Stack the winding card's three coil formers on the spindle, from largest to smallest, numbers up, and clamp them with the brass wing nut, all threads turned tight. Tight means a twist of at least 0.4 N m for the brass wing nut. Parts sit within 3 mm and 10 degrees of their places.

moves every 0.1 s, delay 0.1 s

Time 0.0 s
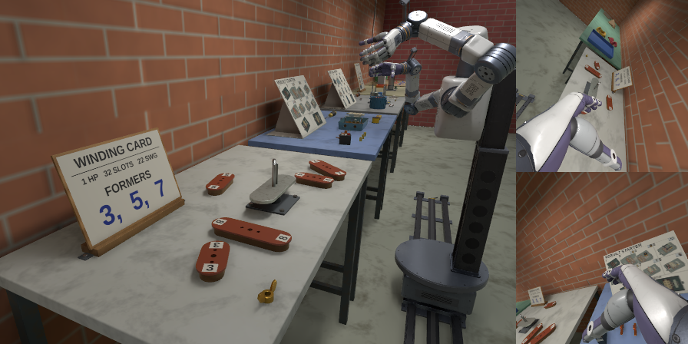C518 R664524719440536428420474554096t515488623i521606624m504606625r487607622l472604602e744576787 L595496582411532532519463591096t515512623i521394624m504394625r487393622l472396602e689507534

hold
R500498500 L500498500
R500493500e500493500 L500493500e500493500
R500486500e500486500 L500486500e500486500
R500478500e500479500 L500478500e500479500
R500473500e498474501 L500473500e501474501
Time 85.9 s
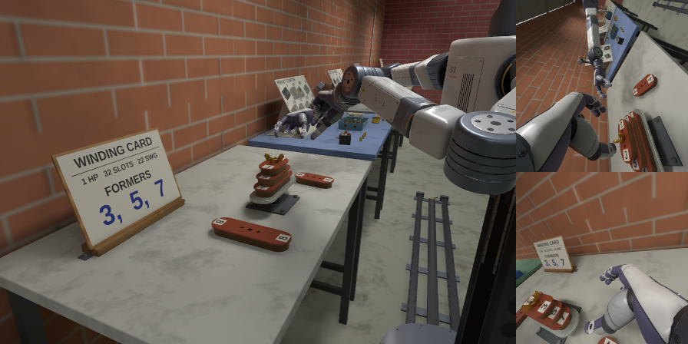C518 R527569556468557424408500539083t515498624i523595626m506596625r490540566l479540559e637522619 L539549484447579532478523405061t515491625i524416625m507416626r490459566l479461559e581533370

hold
hold
hold
hold
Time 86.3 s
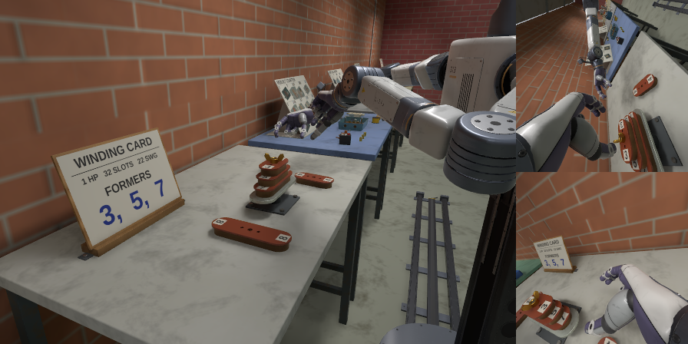C518 R527569556468557424408500539083t515498624i523595626m506596625r490540566l479540559e637522619 L539549484447579532478523405061t515491625i524416625m507416626r490459566l479461559e581533370

done
